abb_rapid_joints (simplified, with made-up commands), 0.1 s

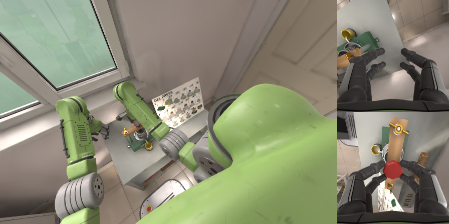R joints -9 -10 73 51 117 152 118, 509 -129 231, 0 0 -100, 99 13 0, 31, tips 19 -24 146, 18 23 146, -18 24 146, -18 -23 146. L joints -15 5 67 39 123 144 21, 549 75 235, 0 1 -100, 46 89 0, 35, tips 19 25 146, 18 -26 146, -18 -25 146, -18 26 146. Torso joints 773. Base. Camera 93 -45 851, 47 -36 -81, -61 -79 0
T_ROB_R: MoveAbsJ [-9.2,-9.6,72.8,51.2,116.5,151.9,118.0], v10, fine, tool0;
T_ROB_R: g_MoveTo 31.3;
T_ROB_R: Set_thumb [18.5,-24.0,145.5];
T_ROB_R: Set_index [18.4,23.3,145.6];
T_ROB_R: Set_middle [-18.4,24.0,146.0];
T_ROB_R: Set_ring [-18.4,-22.9,145.8];
T_ROB_L: MoveAbsJ [-14.9,4.6,67.2,39.0,122.7,144.0,20.7], v10, fine, tool0;
T_ROB_L: g_MoveTo 34.5;
T_ROB_L: Set_thumb [18.9,24.8,146.1];
T_ROB_L: Set_index [18.4,-25.7,146.3];
T_ROB_L: Set_middle [-18.4,-24.9,146.3];
T_ROB_L: Set_ring [-18.4,25.7,146.3];
Set_torso [773.5];
Set_base [0.0,0.0,0.0];

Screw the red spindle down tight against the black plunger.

T_ROB_R: MoveAbsJ [-9.2,-9.5,73.0,51.1,116.3,152.2,118.3], v20, fine, tool0;
T_ROB_R: g_MoveTo 42.6;
T_ROB_R: Set_thumb [18.5,-31.0,145.5];
T_ROB_R: Set_index [18.4,29.3,145.6];
T_ROB_R: Set_middle [-18.4,30.0,146.0];
T_ROB_R: Set_ring [-18.4,-29.9,145.8];
T_ROB_L: g_MoveTo 35.0;
T_ROB_L: Set_thumb [19.0,24.9,146.0];
T_ROB_L: Set_index [18.4,-26.2,146.2];
T_ROB_L: Set_middle [-18.4,-25.0,146.2];
T_ROB_L: Set_ring [-18.4,26.3,146.2];
